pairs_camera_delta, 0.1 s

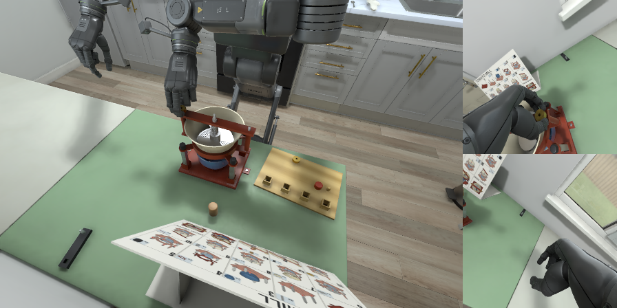R -398 -261 639, -3 65 76, -33 71 -62, 16, tips 15 25 124, 15 69 125, 7 44 74, -10 40 66, -21 39 60. L -143 -131 577, -3 65 76, 11 -76 64, 17, tips 17 -33 123, 23 -63 125, 6 -67 124, -10 -40 62, -21 -40 56. Base. Camera 562, 3 -65 -76

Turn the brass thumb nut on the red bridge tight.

R: position x=+1 y=+0 z=+0 rotation rx=+0.0 ry=-0.1 rz=+0.0 grip=+1 thumb thumb_x=+0 thumb_y=+0 thumb_z=+0 index index_x=+0 index_y=+0 index_z=+0 middle middle_x=+0 middle_y=+0 middle_z=+0 ring ring_x=+0 ring_y=+0 ring_z=+0 little little_x=+0 little_y=+0 little_z=+0 | L: position x=+2 y=+2 z=-1 rotation rx=-0.9 ry=+18.4 rz=+21.7 grip=-15 thumb thumb_x=+0 thumb_y=-11 thumb_z=-4 index index_x=-1 index_y=+9 index_z=-3 middle middle_x=+0 middle_y=+3 middle_z=-1 ring ring_x=+0 ring_y=+0 ring_z=-2 little little_x=+0 little_y=-1 little_z=-1 | base forward=+0 left=+0 turn_left=+0.0
